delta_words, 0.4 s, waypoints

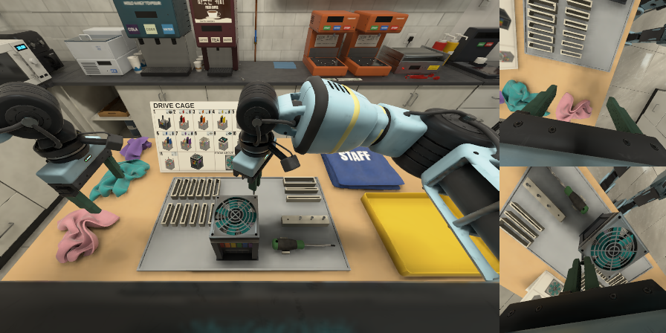R 12 353 279, -1 100 0, -51 0 -86, 8. L -347 343 251, -1 100 0, -1 0 -100, 93. Base. Head 0 46. Camera 587, 0 72 69, 100 0 0

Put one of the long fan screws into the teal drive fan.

R right 3 down 7 near 3 close 8 L right 0 E501500
